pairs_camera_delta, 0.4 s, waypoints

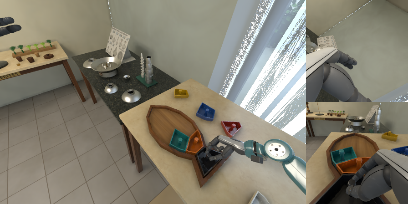R 241 221 568, -59 70 40, -30 -65 69, 5, tips 16 32 125, 16 60 126, 6 45 62. L -327 -157 284, 92 -37 14, 35 57 -74, 96, tips 15 12 123, 21 -106 124, 4 -106 125. Base. Camera 610, 0 -73 -69

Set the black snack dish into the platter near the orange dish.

R: position x=+0 y=-3 z=-3 rotation rx=+0.0 ry=+0.4 rz=+0.3 grip=+5 thumb thumb_x=+0 thumb_y=-4 thumb_z=+0 index index_x=-1 index_y=+3 index_z=+0 middle middle_x=+0 middle_y=+0 middle_z=+0 | L: position x=+0 y=+0 z=+0 rotation rx=-0.1 ry=-0.1 rz=+0.0 | base forward=+0 left=+0 turn_left=+0.0
